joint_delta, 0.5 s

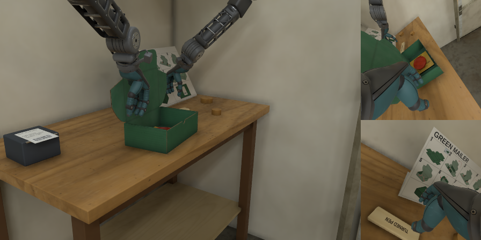R joints -34 54 -40 109 -39 -45 102, 198 -311 96, 0 -1 -100, 98 -20 0, 56, tips 15 11 124, 21 82 126, 4 82 125, -12 82 122. L joints -49 52 -46 124 -16 -35 -6, -8 165 147, 3 25 -97, -22 95 24, 45, tips 14 -16 124, 21 -76 125, 4 -77 126, -13 -77 121. Torso joints 736. Base. Camera -665 870 419, 55 -78 -30, -82 -57 1

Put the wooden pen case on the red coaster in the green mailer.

R484461484504460474496501t500501500i500500500m500500499 L501499500499500500500501t500500500i500499500m500500500r500501501 B500500500
